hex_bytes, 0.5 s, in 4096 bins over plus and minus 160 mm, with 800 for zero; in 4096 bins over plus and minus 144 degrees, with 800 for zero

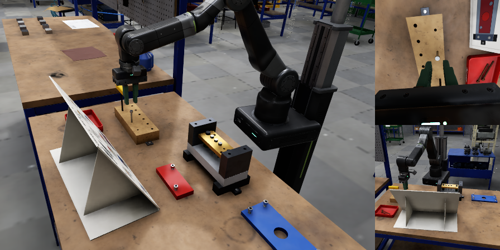R -175 490 981, 0 100 0, -86 0 -50, 22. Base. Camera 624, 3 51 86, 100 -6 0

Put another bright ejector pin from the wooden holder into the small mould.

7EC8059B4800800800CD7800800800
